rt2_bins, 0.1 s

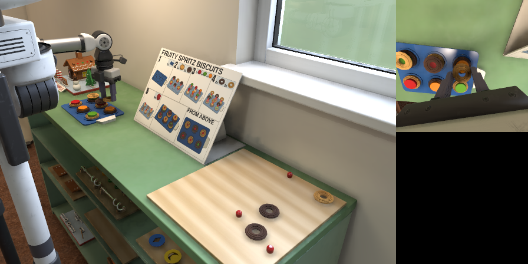R 644 270 74, 0 1 -100, 16 -99 -1, 42. Camera -80 -787 560, 69 56 -46, 64 -77 0

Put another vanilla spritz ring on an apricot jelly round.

0 128 128 122 128 128 128 161
